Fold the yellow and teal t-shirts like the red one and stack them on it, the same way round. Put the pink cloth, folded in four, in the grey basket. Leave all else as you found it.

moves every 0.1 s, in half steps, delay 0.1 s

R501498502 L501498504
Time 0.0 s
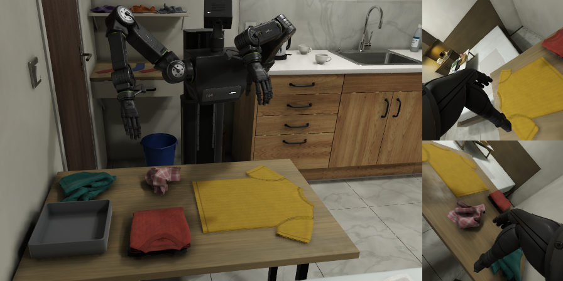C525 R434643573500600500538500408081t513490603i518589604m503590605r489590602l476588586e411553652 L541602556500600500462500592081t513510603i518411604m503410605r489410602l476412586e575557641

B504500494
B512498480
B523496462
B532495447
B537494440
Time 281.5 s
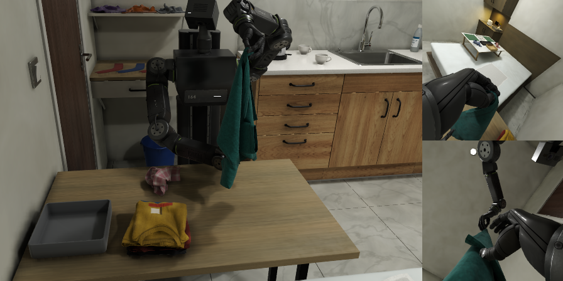C525 R530620543526439425491421561045t513510605i518568605m503568605r490569603l477570592e456657602 L528556523461547421408477532000t509454600i520456604m502448607r490458602l477456592e568558619

R533480467e585470502
R529464467491510505500i500499500m500499500r500498500l500498500e563460493
R518454473t500501500r500499500l500499500e534460482
R509454482r500498500l500499500e512466479
R501462491r500500499e498476482
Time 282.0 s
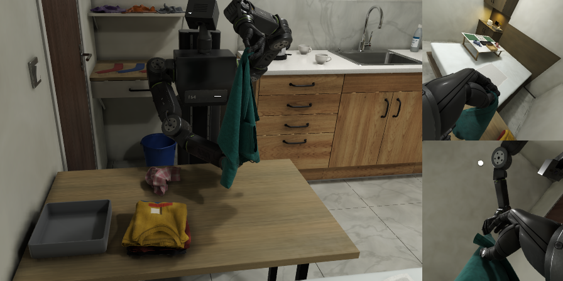C525 R536614536521433429501428569044t513511605i518567605m503567605r490567603l477569592e470650601 L529556523461547421408477532000t509454600i520456604m502448607r490458602l477456592e568558619

R499472496e493482486 L499498503
R498482501r500501500e497488491
hold
hold
hold
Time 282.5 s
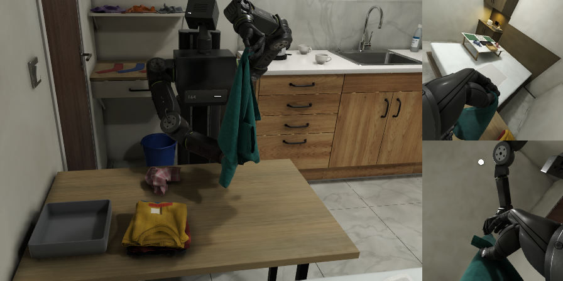C525 R536610535521433429501427569043t513512605i518567605m503567605r490567602l477569592e469647598 L528556523461547421408477532000t509454600i520456604m502448607r490458602l477456592e568558619

hold
hold
hold
R497498503
hold
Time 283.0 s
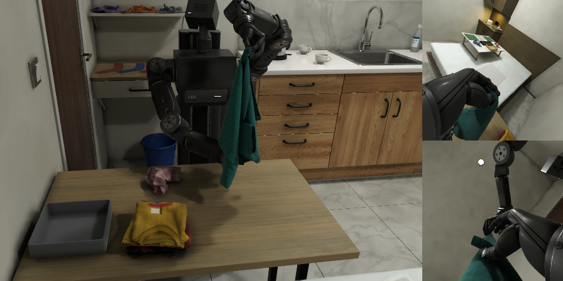C525 R536610535521433429501427569043t513512605i518567605m503567605r490567602l477569592e469647598 L529556523461547421408477532000t509454600i520456604m502448607r490458602l477456592e568558619

hold
R497498503
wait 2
R501496497
R505492490t500501500r500498500l500499500
R507488489i500499500m500499500r500499500
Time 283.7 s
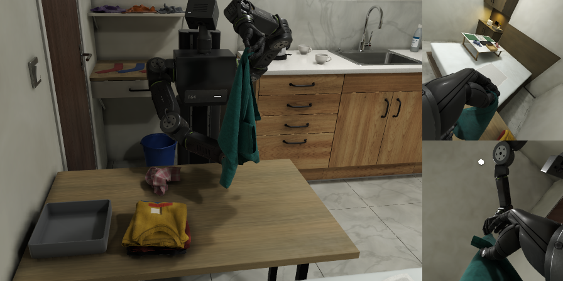C525 R536610535521433429501427569043t513512605i518567605m503567605r490567602l477569592e469647598 L528556523461547421408477532000t509454600i520456604m502448607r490458602l477456592e568558619

R507486489t500502500i500497500m500497500r500498500
R504482492t500505500m500498500r500495500l500495500
R502480495t500502500m500498500r500498500l500499500
R501484497t500504500i500498500m500498500r500495500l500495500
Rt501512498i499493499m500495499r500495500l500495500
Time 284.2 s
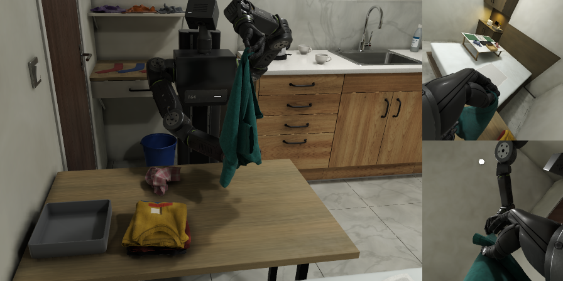C525 R538607533521433429501427569037t513515605i518564605m503565605r490563602l477566592e472644598 L529556523461547421408477532000t509454600i520456604m502448607r490458602l477456592e568558619

R500494500t500503500i500496500m500496500r500497500l500497500
Rt500508498i500495499m500497499r500496500l500496500
R497498499t499498500i500500501m500499500r500499500l500499500
R497500499t500503500i500498500m500499500r500496500l500496500
R497500499t501513497i500493499m500496500
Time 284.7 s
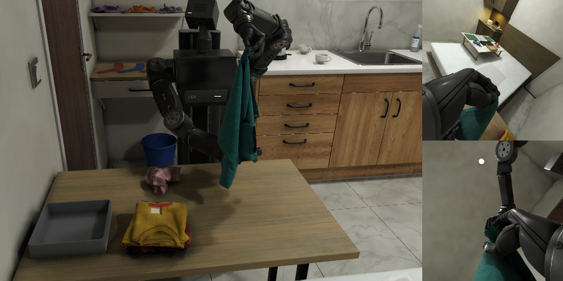C525 R538606532521433429501427569025t513522603i518559605m503560605r490558602l477560592e473643597 L529556523461547421408477532000t509454600i520456604m502448607r490458602l477456592e568558619

R498500501t503526491i499486496m501492498r500497500l500496500
R498500501t503528488i499484495m501491497r500497500l500496500
R498502501i499488496m500492498r500496500l500496500
R498504501t502513493i500488496m500494499r500496500l500496500e513502506
R498506501t502512494m500495499r500496500l500496500e516504509
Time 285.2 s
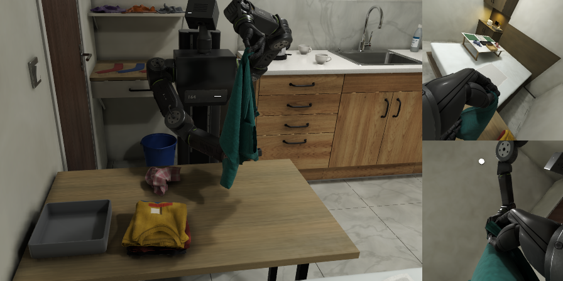C525 R538607531521433429501427569000t514541598i517551604m504551603r490553602l477554592e474642597 L529556523461547421408477532000t509454600i520456604m502448607r490458602l477456592e568558619

R499506503t502513494i500486495m500495499r500496500e517506511
R499506503i499485495m500495499l500497500e516504509
Rt502514493r500497500l500497500
Ri499483494m500494498r500497500
Rt502513493i500484494m500495498l500498500
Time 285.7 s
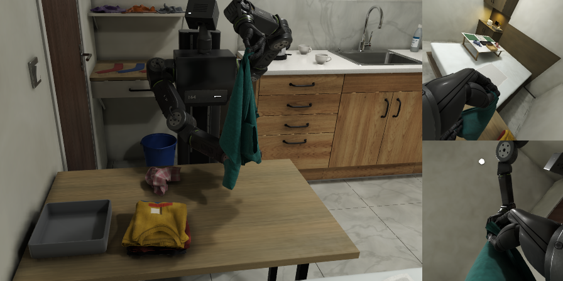C525 R538608531521433429501427569000t514542599i517552605m503549604r490548603l477549592e476644599 L529556523461547421408477532000t509454600i520456604m502448607r489458603l477456592e568558619

Rt502514493i500483494m501494498l500498500
Rt502516492i500482493r500499499
Rt502516491m501494498r500499500
Rt502517490i498481492r500498500l500498500
Rm500493497
Rt502517490
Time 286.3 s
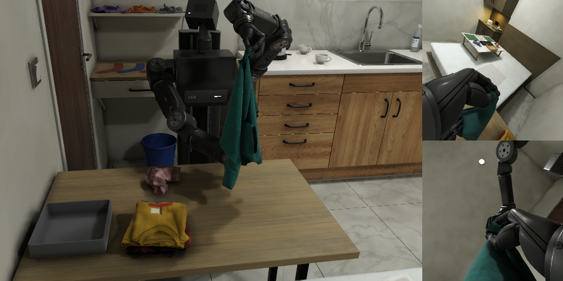C525 R538608531521433429501427569000t515543600i521550605m504547604r490545602l477547592e476644599 L529556523461547421408477532000t509454600i520456604m502448607r489458603l477456592e568558619

hold
Rr500499500
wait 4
R498498505501500497500 L499498503499500498500
R496496508503502497500 L499498503499502498500e497494503
R496494512507502491500 L501498504500506494500
R493492517511504488500e490520508 L502498506501510491500
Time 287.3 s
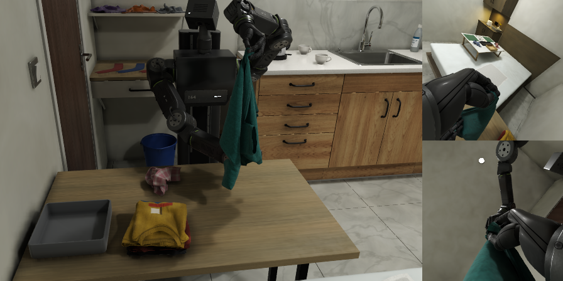C525 R538608531520433428500427568000t515543600i520551605m504547604r490544603l477545592e476644599 L529556522461547421408478533000t509454600i520456604m502448607r489458603l477456592e568558620

R494490525516506484500e487526511 L505498507502514487500
R492488530518508479500e485526512 L509500507501516485500
R488486534523510475500e488530515 L512500509502518482500
R485484537526512472500e493530517 L515500512502520480500
R483480538528512471500e498526520 L515500514501522478500
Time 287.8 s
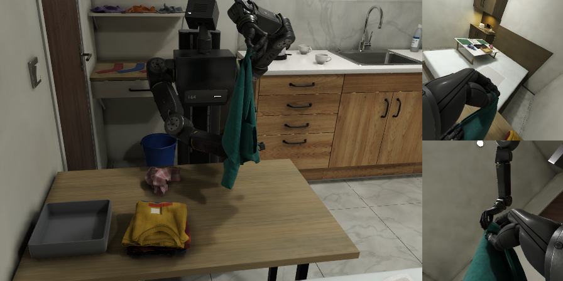C525 R536606536509440420494420559000t514543600i520551605m504547604r490544603l477545592e473649601 L530557523458552426410486541000t509454600i520456604m502448607r489458603l477456592e571558621

R480478539528510471500e500524519 L516502516501524478500
R478476540529506473500e495522515 L519502517500524477500
R473474539531500474500e488522513 L521504518500524475500
R469472538532494476500e478522510 L522506522499524473500
R463470540534490477500e472520505 L526508527499524473500
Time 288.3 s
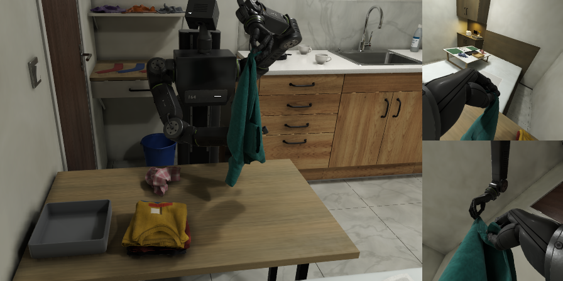C525 R532603542495458410480412542000t514543600i520550605m504547604r490544603l477545592e472655605 L534558526455559433416499555000t509454599i520456604m502448607r490458603l477456592e578558624

R459468542533488480500e469518502 L529510530498526471500
R457466540533486480500e470514500 L530510532496526472500
R457464534533486480500e475506496 L531512534496526472500
R457464528533484480500e478498491 L531514534496524472500
R461466522535482484500e476494487 L531516534496522472500
